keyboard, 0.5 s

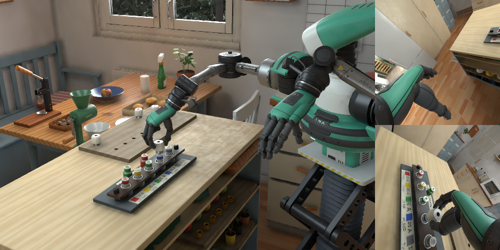R -113 635 1394, -5 100 3, -92 -3 -38, 30, tips 15 22 124, 24 67 125, 6 69 125, -10 43 56, -22 42 51. L 215 449 963, 0 100 0, 86 0 52, 96, tips 15 12 123, 21 -106 124, 4 -106 125, -13 -107 122, -28 -104 102. Base. Camera 747, -1 38 93, 100 2 0

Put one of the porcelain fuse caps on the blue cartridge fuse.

R> f21 w1 x15
